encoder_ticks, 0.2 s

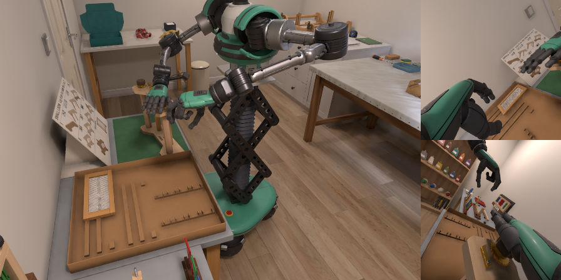R joints 63 11 -84 88 52 -25 13, 423 243 206, 13 44 -89, 31 83 46, 30, tips 55 104 74, 27 144 97, 4 154 101, -17 145 98, -40 124 85. L joints 75 116 -86 112 141 -28 -56, 396 474 307, 36 -14 -92, -87 30 -39, 44, tips 15 -17 125, 24 -77 126, 6 -77 126, -10 -40 66, -21 -39 59. Torso joints 364. Base. Camera 565 1252 750, -27 -80 -54, -95 32 0
2763,2171,1091,3052,2638,1761,2198,30,55,104,74,27,144,97,4,154,101,-17,145,98,-40,124,85,2897,3365,1072,3323,3649,1730,1412,44,15,-17,125,24,-77,126,6,-77,126,-10,-40,66,-21,-39,59,364,0,0,2048

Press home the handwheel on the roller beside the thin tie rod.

2758,2169,1087,3043,2637,1769,2193,29,54,105,74,27,144,96,4,154,101,-17,145,98,-40,125,84,2897,3363,1072,3322,3649,1730,1412,45,15,-17,125,24,-77,125,6,-77,126,-10,-40,66,-21,-39,60,363,0,0,2048
